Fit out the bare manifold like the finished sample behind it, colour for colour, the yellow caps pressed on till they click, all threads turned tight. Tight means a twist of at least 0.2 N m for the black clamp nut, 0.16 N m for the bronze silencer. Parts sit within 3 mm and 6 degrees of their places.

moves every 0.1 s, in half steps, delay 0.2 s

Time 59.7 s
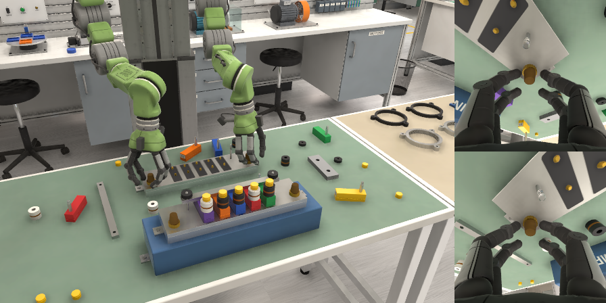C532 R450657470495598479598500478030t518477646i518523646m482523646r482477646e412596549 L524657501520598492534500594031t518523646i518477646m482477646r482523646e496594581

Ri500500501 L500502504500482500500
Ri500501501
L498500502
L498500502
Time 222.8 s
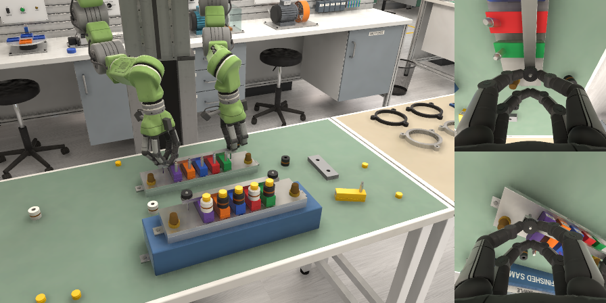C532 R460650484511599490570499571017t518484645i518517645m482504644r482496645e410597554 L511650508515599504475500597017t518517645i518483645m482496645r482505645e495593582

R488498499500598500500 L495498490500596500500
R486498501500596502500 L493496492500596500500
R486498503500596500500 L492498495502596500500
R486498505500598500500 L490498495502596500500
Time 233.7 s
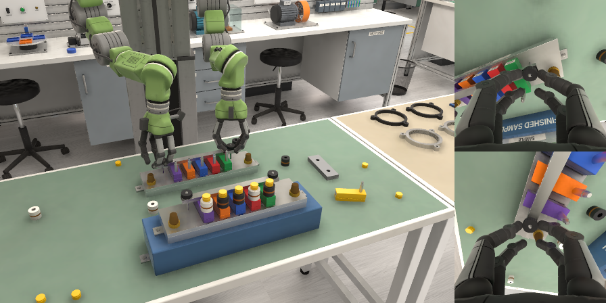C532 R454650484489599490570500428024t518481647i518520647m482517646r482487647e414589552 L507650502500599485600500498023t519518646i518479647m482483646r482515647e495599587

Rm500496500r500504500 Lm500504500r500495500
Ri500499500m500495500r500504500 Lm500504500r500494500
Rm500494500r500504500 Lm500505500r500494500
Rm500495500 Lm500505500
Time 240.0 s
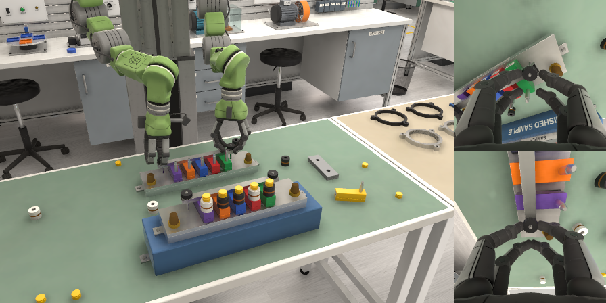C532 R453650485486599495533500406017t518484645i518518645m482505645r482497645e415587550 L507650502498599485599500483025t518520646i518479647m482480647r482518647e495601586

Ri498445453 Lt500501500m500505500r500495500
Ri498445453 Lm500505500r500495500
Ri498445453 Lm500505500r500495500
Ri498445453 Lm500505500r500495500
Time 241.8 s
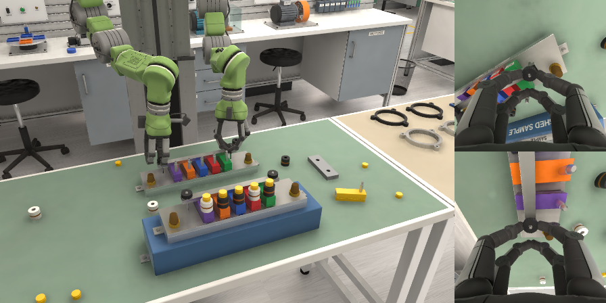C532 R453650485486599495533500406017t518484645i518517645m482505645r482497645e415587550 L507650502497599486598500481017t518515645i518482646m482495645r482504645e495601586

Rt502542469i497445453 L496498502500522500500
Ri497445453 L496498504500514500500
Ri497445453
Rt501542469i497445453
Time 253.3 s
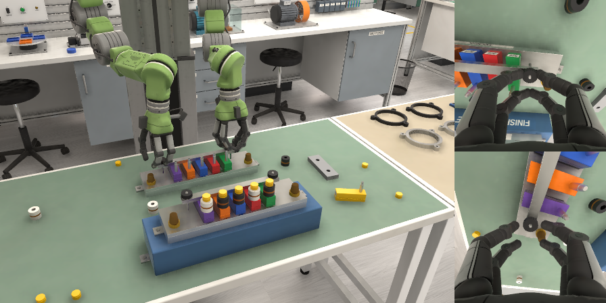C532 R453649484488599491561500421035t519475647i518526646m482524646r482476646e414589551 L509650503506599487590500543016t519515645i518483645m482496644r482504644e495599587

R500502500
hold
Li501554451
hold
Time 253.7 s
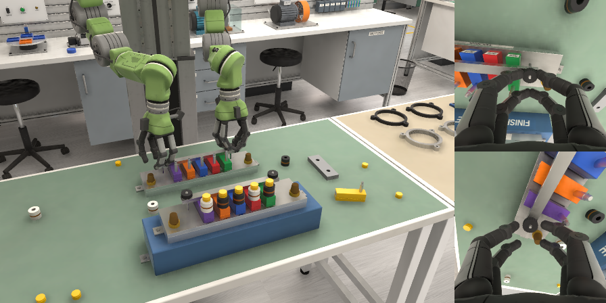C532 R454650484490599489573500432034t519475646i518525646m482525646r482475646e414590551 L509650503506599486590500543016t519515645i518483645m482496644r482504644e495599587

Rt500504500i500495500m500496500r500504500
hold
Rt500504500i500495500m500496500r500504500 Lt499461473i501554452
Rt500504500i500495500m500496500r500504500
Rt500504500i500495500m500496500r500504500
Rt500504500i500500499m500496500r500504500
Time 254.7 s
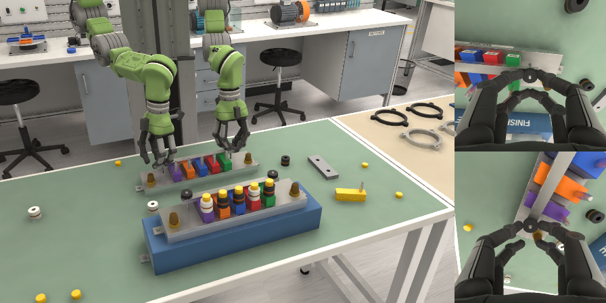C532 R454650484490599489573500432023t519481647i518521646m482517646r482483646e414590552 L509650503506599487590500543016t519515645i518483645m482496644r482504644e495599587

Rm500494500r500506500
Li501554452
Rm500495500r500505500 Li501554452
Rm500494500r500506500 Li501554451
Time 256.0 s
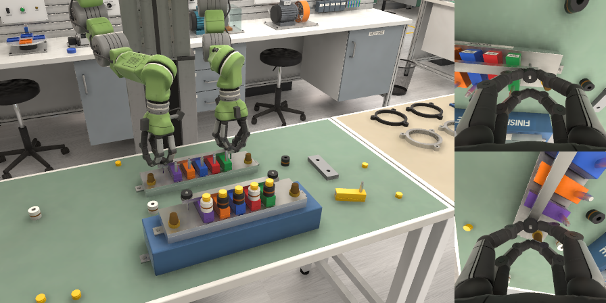C532 R454650484490599489573500432017t518484645i518518645m482504645r482496645e414590552 L509650503506599487590500543016t519515645i518483645m482496644r482504644e495599587

R498498502500524500500t500540471 L496496494498528498500i501554451
R498498502500524500500 L496496494498528498500i501554451
R498498502500520500500 L498496494498522500500i501554451
R498498500500512500500 L498496494498514500500i501554451
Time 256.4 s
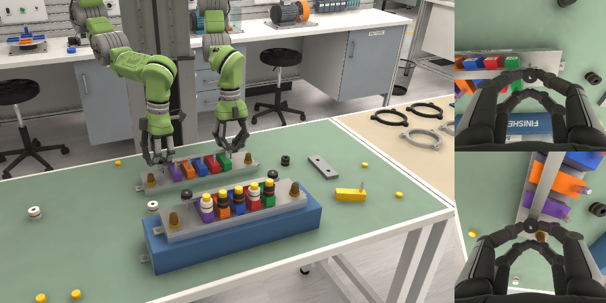C532 R454650484489599491563500423018t517484645i518518645m482504645r482496645e414590551 L508650503505599486596500528016t520515645i518483645m482496644r482504644e495600587

R496498496 Lt499462472i500552456
R496498494500502500500
hold
hold
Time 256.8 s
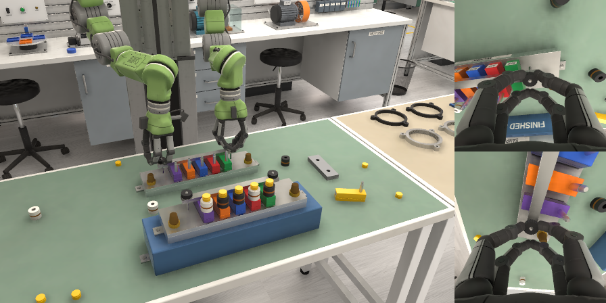C532 R454650485488599491558500418016t518486644i518518646m482504645r482496645e414589551 L508651505503599486598500520010t519512643i518486643m482496644r482504644e495600588

L503492484498500500500t499480489i500531483m500531479r500469479
Lt500501500i500501500m500501500r500499500
Li500500501m500499500r500501500
Lt500501500i500500499m500499500
Lt499500499i500501499m500499499r500501499
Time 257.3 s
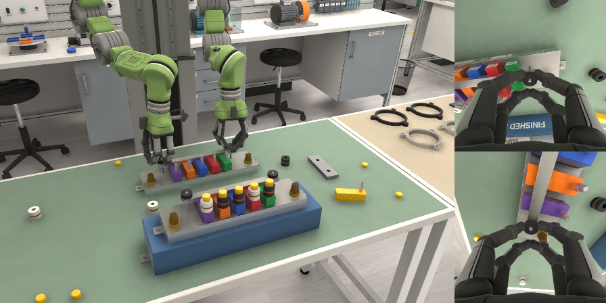C532 R454650485489599491558499418016t518485644i518518646m482504645r482496645e414589551 L508650504503599486598500520013t520513644i518484644m482495645r482505645e495600588

Lt499500499i500501498m500499499r500501499
Lt499508500i500494500m500488500r500512500
Lt499511501i500491501m500484501r500516501
Lt499512502i500489502m500485502r500515502
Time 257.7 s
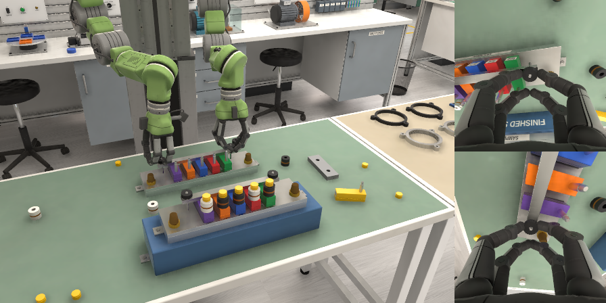C532 R454650485488599492558500418016t518485645i518518645m482504645r482496645e414589551 L508650503503599485598500520022t520518644i518480645m482492645r482507645e495600587

Lt499504502i500496502
L498490502500492500500t500498501i500501501r500505501
L500472502500476500500i500504500m500498500
L502468502500456500500t500497500i500504500
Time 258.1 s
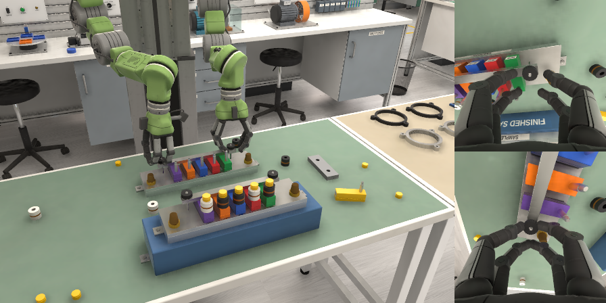C532 R454650485488599492558500418016t518485645i518518645m482504645r482496645e414589551 L508650502503599485598500520043t519529646i518470646m482477646r482523646e495600587

L504482502500438500500
L504506504500438500500
L502528504500454500500
L500530502500474500500
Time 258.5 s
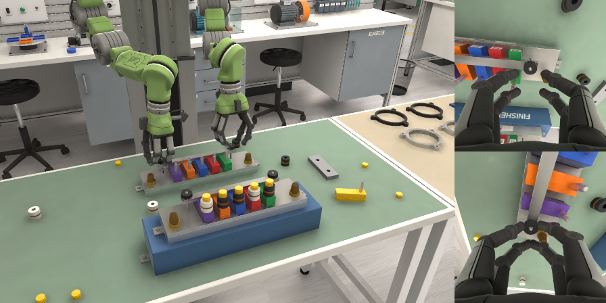C532 R454650485488599492558500418016t518485644i518518645m482504645r482496645e414589551 L509645503506599486590501543035t519525646i518474647m482476646r482525646e495597586

Ri499445451 L500514500
hold
L498500502
hold
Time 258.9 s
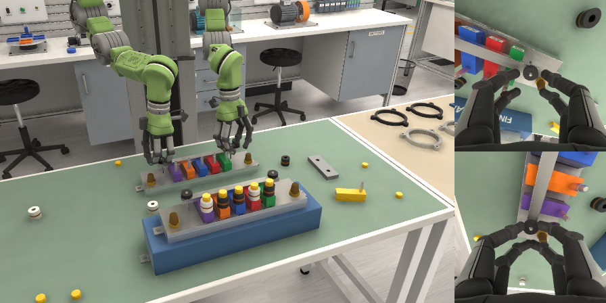C532 R454650485488599492558500418016t518485645i518518645m482504645r482496645e414589551 L510650503510599489574501568034t519525646i518475647m482475646r482525646e495598586

L496500502502500498500
hold
hold
hold
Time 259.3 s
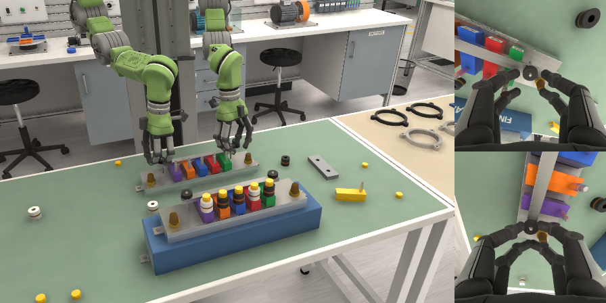C532 R454650485488599492558500418016t518485645i518518645m482504645r482496645e414589551 L510650503510599489574500568034t519525646i518475647m482476646r482525646e495598586

Lm500499500
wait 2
Lt500496500i500505500m500504500r500495500
hold
Lt500496500i500505500
Lt500496500i500505500m500504500r500495500
Rt501539472i499445451 Lt500496500i500505500m500504500r500495500
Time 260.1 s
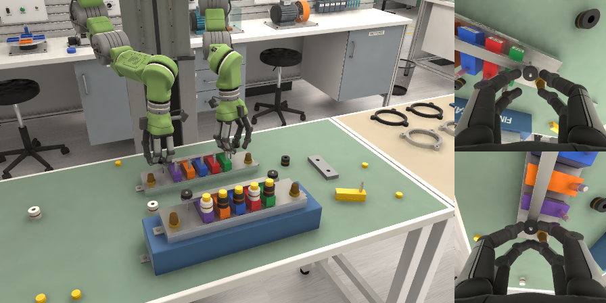C532 R454650485488599492558500418016t518485645i518518645m482504645r482496645e414589551 L510650503510599489574500568028t519522646i518478647m482478646r482522646e495598586

Ri499445451 Lt500496500i500505500m500504500
Ri499445451 Lt500501500i500499500m500504500r500495500
Rt499539472i499445451 Li500499500m500504500r500495500
Ri499445451 Lm500504500r500495500
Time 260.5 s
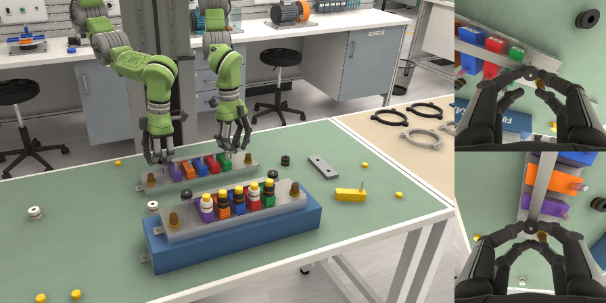C532 R454650485488599492558500419016t520485644i518518645m482504645r482496645e414589551 L510650503510599489574500567022t519519647i518481647m482483646r482516646e495598586

Lm500504500r500495500
Lm500504500r500495500
Lm500504500r500495500
Lm500504500r500495500
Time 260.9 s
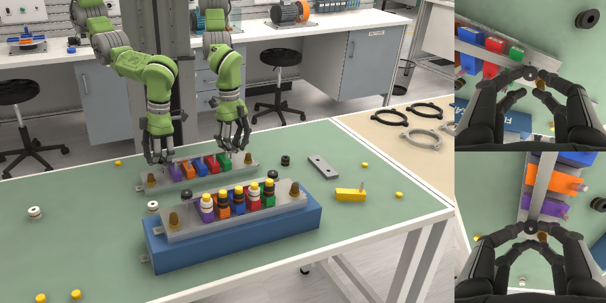C532 R454650485488599492558500418016t518485645i518518645m482504645r482496645e414589551 L510650504510599489574500567024t519520647i518480646m482487646r482511647e495598586

Lm500504500r500495500
Lm500504500
Lm500505500r500498500
Lt500492497i500511496m500511495r500488494
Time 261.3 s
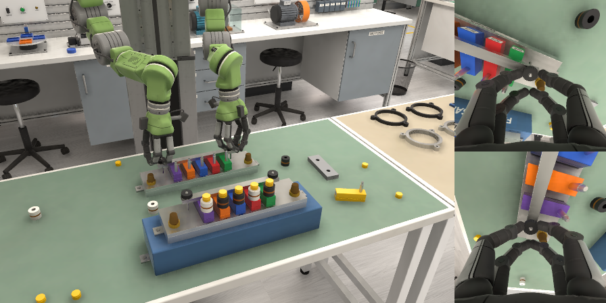C532 R454650485488599492558500418016t518485645i518518645m482504645r482496645e414589551 L510650504510599489574500567024t519520647i518480646m482491646r482506647e495598586

Ri499445451 Lt500474488i500536481m500534477r500465475
Ri499445451 Lt500461474i500552459m500548453r500450450
Ri499445451 Lt500458470i500555451m500551445r500448442
Ri499445451 L498498500500504500500
Ri499445451 L496498500500510500500i500555452m500550447r500449443
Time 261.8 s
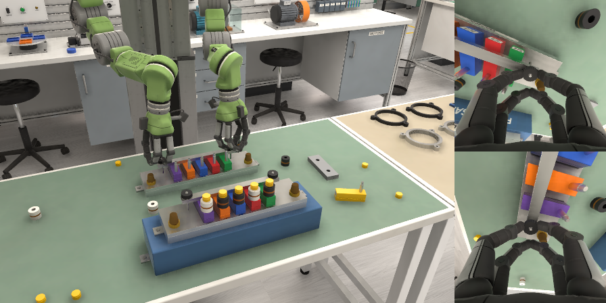C532 R454650485488599492558500418016t518485645i518518645m482504645r482496645e414589551 L510650504510599489574500568018t519516645i518483645m482495645r482503646e495598586

Ri499445451 L496498498500516500500
Ri499445451 L494498498500524500500
Ri499445451 L494496498500526500500
Ri499445451 L494498500500520500500
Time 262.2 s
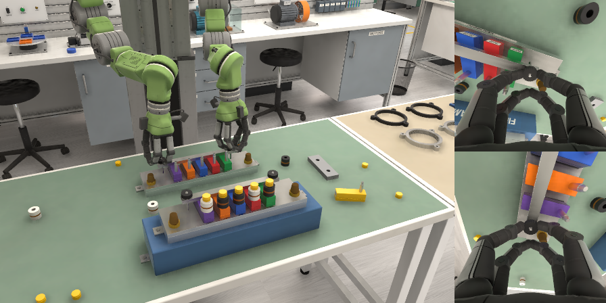C532 R454650485488599492558500418016t518485645i518518645m482504645r482496645e414589551 L510650503510599488578500562017t519516645i518482645m482495645r482503645e495598586

Ri499445451
Ri499445451 L496498500502504498500
Ri499445451
Ri499445451
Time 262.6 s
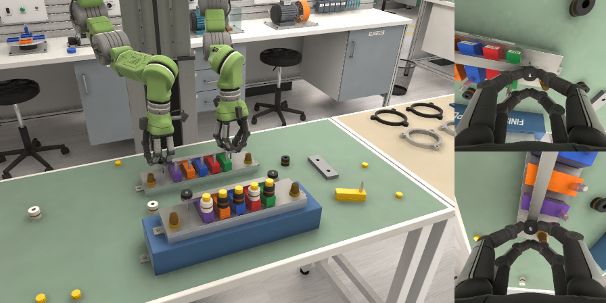C532 R454650485488599492558500418016t518485645i518517645m482504645r482496645e414589551 L510650503508599487586500552017t520516644i518482645m482495645r482503645e495598587

Ri499445451
Rt500539473i499445451 L496498502500508500500
Ri499445451 L494498500500518500500
Ri499445451 L494498500500522500500
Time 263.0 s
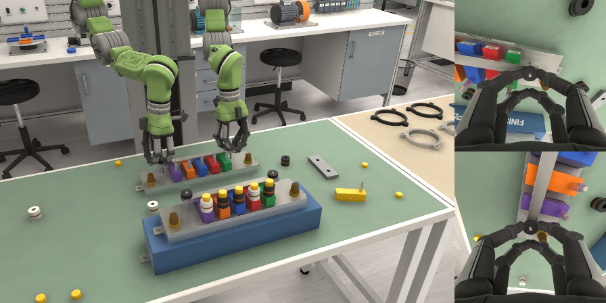C532 R454650485488599492558500418016t518485645i518517645m482504645r482496645e414589551 L510650503508599488586499551017t520516645i518482645m482495645r482503645e495598586

Ri499445451 L494498500500520500500
Ri499445451 L494498500500516500500
Ri499445451 Lt498461472i501555451
Ri499445451
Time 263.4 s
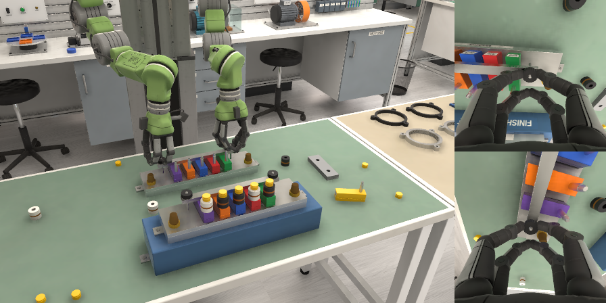C532 R454650485489599492558500418016t519485645i518518645m482504645r482496645e414589551 L509650503506599487592500539016t520515644i518483645m482495645r482503645e495599587

Ri499445451 Li501555452
Ri499445451
Rt500522489i499465481m500467478r500533478 Lt500478489i501534482m500532479r500467477
Rt500499500i500499500m500499500r500501500 Lt501500500i500501500m500501500r500499500
Ri500501500m500501500r500499500 Lt500501500i500499500m500499500r500501500
Rt500499500i500501500 Lt500501500i500499500r500501500
Rt500500499i500501499m500501499r500499499 L500498498t499500499i500499500m500499499r500501499
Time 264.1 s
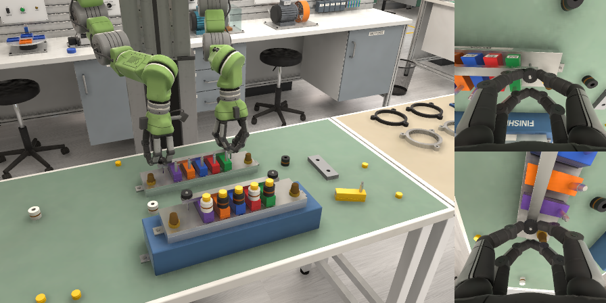C532 R454650485488599491558500418017t519484645i518518646m482505645r482495645e414589551 L509650503506599487593500537017t519516644i518483645m482494645r482503646e495599587

Rt500499499i500502499m500501499r500499499 Lt499501499i500498500m500499499r500501499
Rt500492500i500508500m500512500r500488500 Lt499508500i500491500m500488500r500511499
Rt500490501i500509501m500516501r500483501 Lt499511501i500490500m500485501r500517500
Rt500490501i500506501m500515501 Li500493501m500486502r500517501
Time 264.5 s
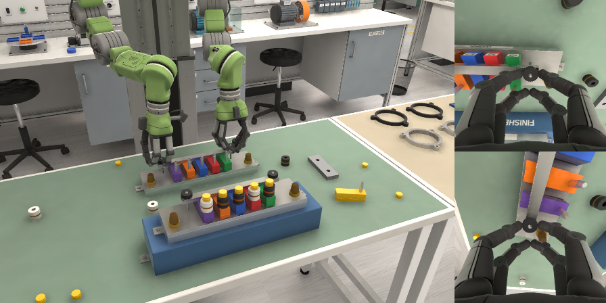C532 R453650484488599491557500418024t519480645i518520645m482508645r482493646e414589551 L509650503506599487593500537024t519520645i518480646m482491645r482506646e495599587

Rt500497501i500501501m500510501 Lt500503501i500498501m500489501
R500498502500492500500t500502500i500497500 L498488502500492500500t500498501i500502501m500489502
R500494500500476500500t500505500i500497500r500498500 L500472502500476500500t500495500m500489501
R502494498500458500500t500504500 L502470502500458500500t500496500i500503500m500491501
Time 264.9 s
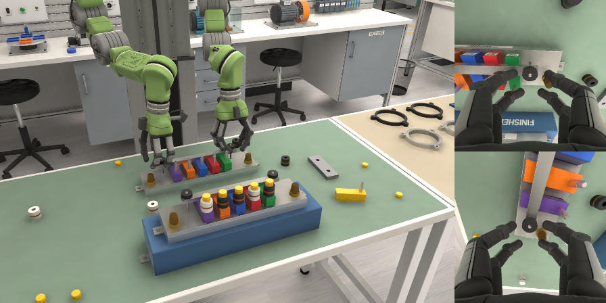C532 R453650484488599491557500418041t519470646i518528646m482522646r482478646e414589551 L509650503506599486593500537042t518530646i518472646m482482645r482522646e495599587

R504496496500442500500 L504484506500442498500t500498500m500498500
R504500498500444500500 L504504506500444498500m500502500
R504504500500460500500 L502526506500458500500m500504500
R502504500498478500500 L502528504500476500500
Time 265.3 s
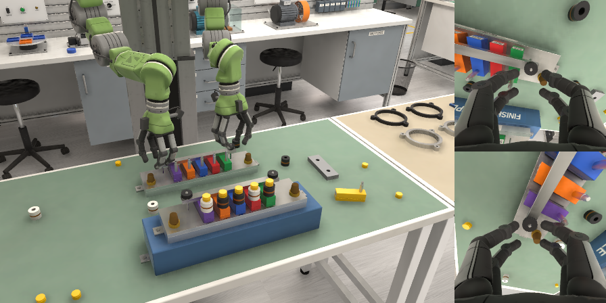C532 R454649483491599488579500438034t519475646i518525646m482525647r482475647e413590552 L510645503510599489578499562035t518525646i518474647m482471647r482524647e495596586

R500502500498490500500 L500514502
L500502502
hold
L498500502
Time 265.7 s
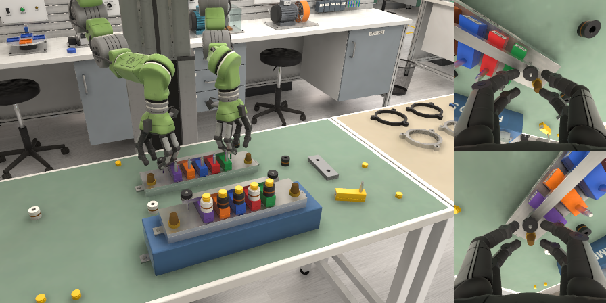C532 R455650483494599486590500456034t519475646i518525646m482525647r482475647e412592553 L510650504512599491564499577034t518525646i518475646m482475647r482525647e495596585

Rt500504500i500496500m500495500r500505500 Lt500496500i500505500m500505500r500495500
hold
Ri500496500m500495500r500505500 Lt500496500m500505500r500495500
Rt500504500i500496500m500495500r500505500 Lt500496500i500505500m500505500r500495500
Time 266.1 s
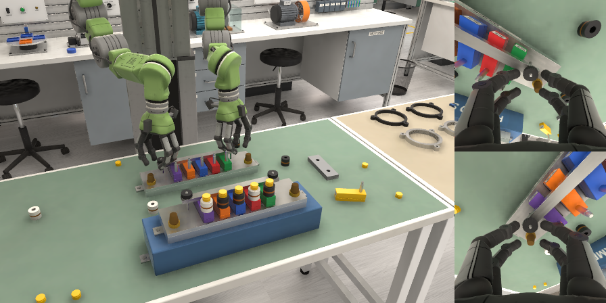C532 R455650483494599486590500456030t519477646i518524646m482523647r482477647e412592553 L510650504512599491564499577031t518523646i518477646m482477647r482523647e495597586

Ri500496500m500495500r500505500 Lt500496500i500504500m500505500r500495500
Rt500504500i500496500m500495500r500505500 Lt500496500i500504500m500505500r500495500
Rt500499500i500501500m500495500r500505500 Lt500501500i500499500m500505500r500495500
Ri500501500m500495500r500505500 Lm500505500r500495500
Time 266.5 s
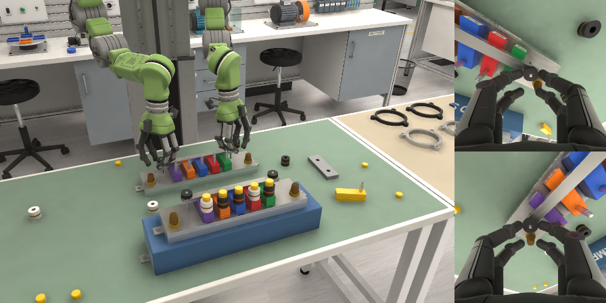C532 R455650483494599486590500456023t519481646i518520647m482517647r482483647e412592553 L510650504512599491564499577023t518520647i518481647m482483647r482517647e495597586

Rm500495500r500505500 Lm500505500r500495500
Rm500495500r500505500 Lm500505500r500495500
Rm500495500r500505500 Lm500505500r500495500
Rm500495500r500505500 Lm500505500r500495500
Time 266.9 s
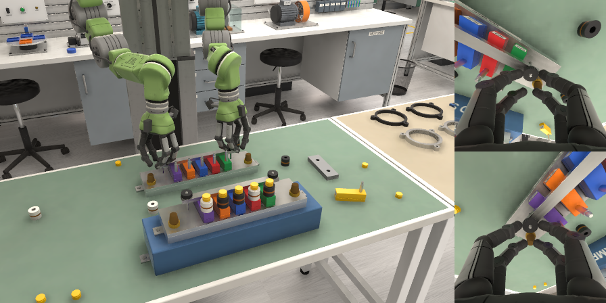C532 R455650483494599486590500456025t519480646i518521647m482512647r482488647e412592553 L510650504512599491564499577025t518521647i518480646m482488647r482511647e495597586

Rm500494500r500505500 Lm500505500r500495500
Rt500508497i500487495m500488494r500512494 Lt500491497i500512496m500512494r500488494
Rt500527488i500462480m500465476r500535476 Lt500473488i500536481m500534476r500466476
Rt499500500i500498499m500496498r500503498 Lt500460474i500552459m500548452r500452452
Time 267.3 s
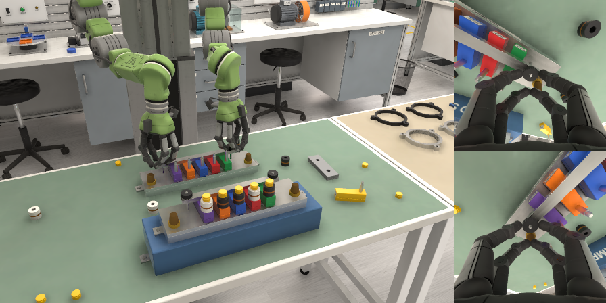C532 R455650483494599486590500456025t519480646i518521647m482507647r482493647e412592553 L510650504512599491564499577025t518521646i518480646m482492647r482507647e495597586

Rt499517493i500473488m500472484r500527484 Lt500458469i500554452m500550445r500450445
Rt499533480i500454468m500455461r500545462 Lt500458469i500554452m500550446r500450446
Rt500542469i500445451m500448442r500552443 Lt500459471m500550447
Rt500541470m500449443r500552444
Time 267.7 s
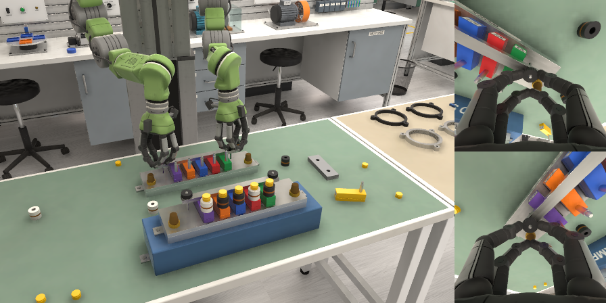C532 R455650483494599486590500456021t518482646i518519646m482505646r482494646e412592553 L510650504512599491564499577017t519517645i518483645m482496644r482504645e495597586

R500498502500504500500t500540471 L500496498500504500500
R500496502500514500500t500539472i500445452r500551445 L500496498500514500500
R498496504502524500500 L498496496500524500500
R496496504502534500500 L498496496500534500500
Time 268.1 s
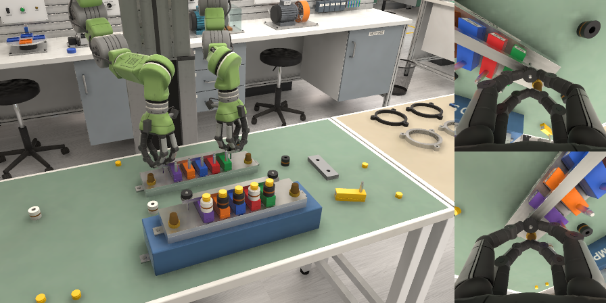C532 R455650483493599486589500454017t519484644i518518645m482504645r482495645e412592553 L510650504512599491565499576017t519516644i518483645m482496644r482504645e495597586

R496496504500534500500 L498496496498536500500
R498496504500524500500 L498496496498528500500
R498496502500514500500 L496496500500514500500
L498496500500506500500
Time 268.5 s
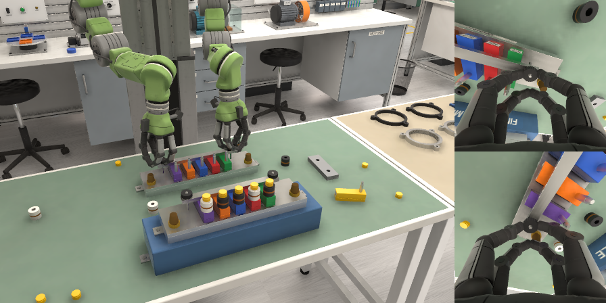C532 R454650483490599489576500435017t518484644i518518645m482504645r482495645e413590552 L510650503509599488581500558017t520516644i518483645m482496644r482504645e495598587

Re500508500 Le500508496
hold
hold
hold
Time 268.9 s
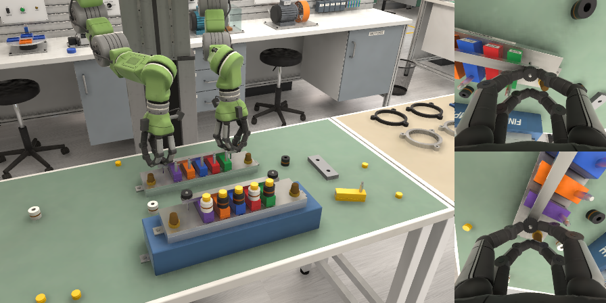C532 R454650484490599489574500432017t518484644i518517645m482504645r482495645e413590552 L510650503509599488583500555017t520516644i518483645m482496644r482504645e495598587

R498496502500514498500 L496498500500508500500t497460472i501555452
R498496504500522498500 L496498500500518500500
R498496504500522500500 L496496500500526500500i501554452
R498496502500520500500 L494496498502532500500t499460472i501555451
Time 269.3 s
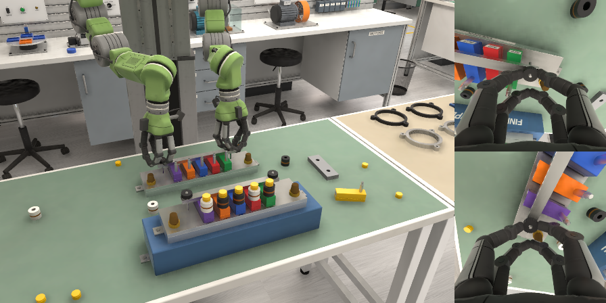C532 R454650484490599489571500430017t518484644i518517645m482504645r482495645e413590552 L509650503509599488584499554017t520516644i518483645m482496644r482504645e495599587

R498496502500514500500 L494498500502528500500i501555451
L496496500500518500500i501555451
R500498500 L500496494498508500500i501554452
Li501554452
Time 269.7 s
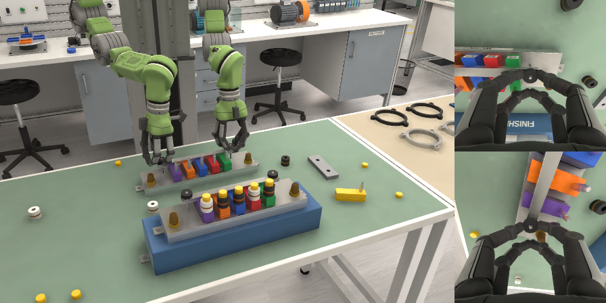C532 R453650484488599490563500422017t517484644i518518645m482504645r482495645e414590551 L508650503506599487593499537016t519516644i518484645m482496644r482504645e495599587

Li501554452
Ri499445453 Li502554452
Ri499445453 Li502554452
Ri499445453 Li502554452
R500496500i498445453 Li502554452
Ri498445453 Li502554452
Ri498445453 Li502554452
Ri498445453 Li502554452
Ri498445453 Li502554452
Ri498445453 Lt499461473i502554452
Ri498445453 Lt499478489i501534481m500532478r500468478
Ri498445453 Lt501500500i500501500m500501500r500499500
Ri498445453 Lt500501500i500499500m500499500r500501500
Ri498445453 Lt500501500i500499500m500499500r500501500
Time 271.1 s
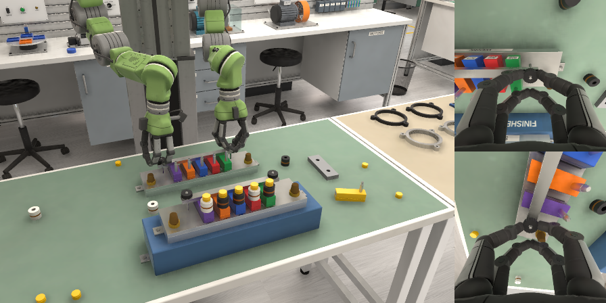C532 R453650484488599490563500422017t517484644i518518645m482504645r482495645e414590551 L508650503505599487594499534017t519516645i518483645m482495645r482504645e495599587

Ri498445453 Lt499500499i500499499m500499499r500501499
Ri497445453 Lt499501499i500499499m500499499r500501499
Ri497446453 Lt499507500i500492500m500489500r500511500
Ri497446453 Lt499510501i500490501m500484501r500516501
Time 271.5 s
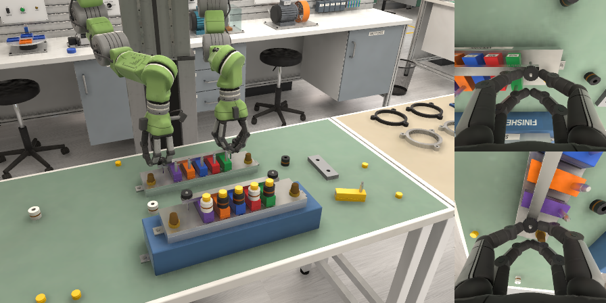C532 R453650484488599490563500422017t517484644i518517645m482504645r482495645e414590551 L508650502505599486594500533023t519520645i518481645m482493645r482507646e495599586

Ri497446453 Li500493502r500516502
Ri497446453 Lt500502501i500499501m500489501r500510501
Ri497445453 L500490502500494500500t500498501i500502501m500491502
Ri497446453 L502472502500482500500t500496500i500503500m500492501r500502500
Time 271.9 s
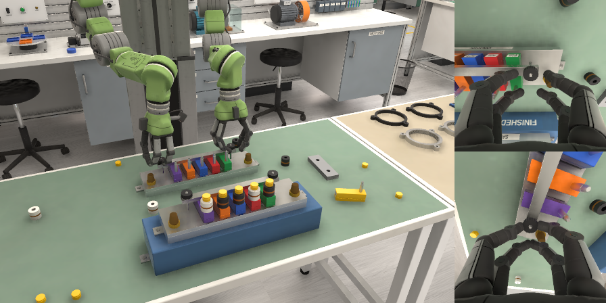C532 R453650484488599490563500422017t517484644i518517645m482504645r482495645e414590551 L508650503505599486594500534041t518529646i518472646m482480645r482522646e495599587

Ri497446453 L502468502500466500500t500497500m500493501
Ri497446453 L504482504500450500500t500498500
Rt502540472i497446453 L504506506500452500500m500501500
Ri496446453 L502528506500464500500
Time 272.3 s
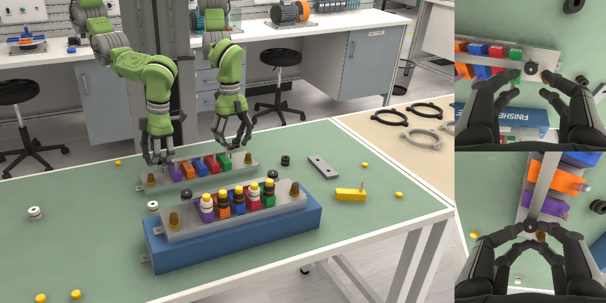C532 R453650484488599490563500422017t517484644i518517645m482504645r482495645e414590551 L509645503508599488586500550035t518526646i518475647m482472647r482525647e495597586

Ri496446453 L502530504500480500500
Ri496446453 Lm500502500
Ri496446453
Ri496446453 Lm500501500
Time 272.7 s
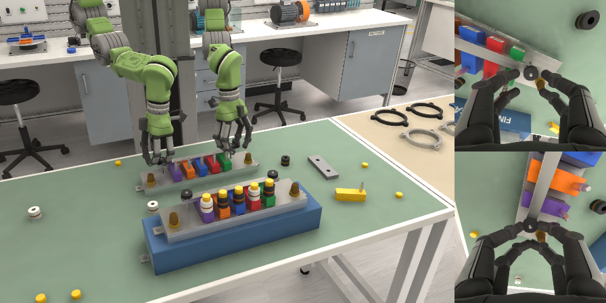C532 R453650484488599490563500422017t518484645i518517645m482504645r482495645e414590551 L510650503510599490572500569034t518525646i518475646m482474646r482525647e495597586

Ri496446453
Ri496446453
Ri496446453 L500502502
Ri496446453
Ri496446453
Ri496446453
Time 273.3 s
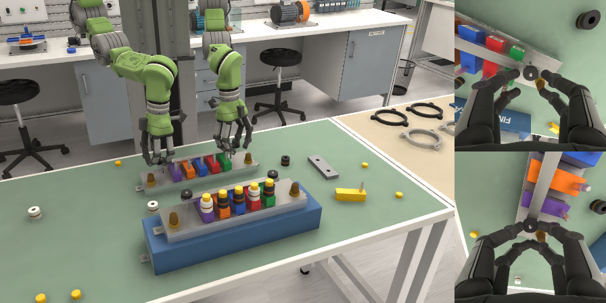C532 R453650484488599490563500422017t518484645i518517645m482504645r482495645e414590551 L510650503510599489573500569034t518525646i518475646m482475646r482525647e495598586

Ri496446453
Ri496446453
Ri496446453
Ri496446453
